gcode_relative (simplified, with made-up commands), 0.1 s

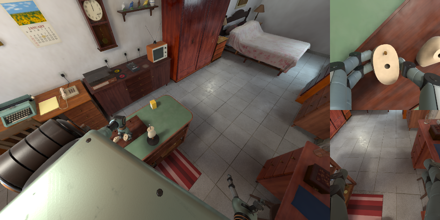R 329 -298 279, 85 -18 -50, -23 -97 -3, 126, tips 0 -75 146, 12 74 147, -12 74 147. L 298 522 43, -12 0 -99, -43 90 5, 36, tips 0 26 145, 12 -28 147, -12 -26 147. Base. Head 30 52. Camera 116 14 941, 53 32 -78, 50 -87 -1

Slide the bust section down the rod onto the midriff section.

T2 G91 G1 X4.6 Y-6.1 Z14.0 A0.1 B0.0 C3.9 S21.3
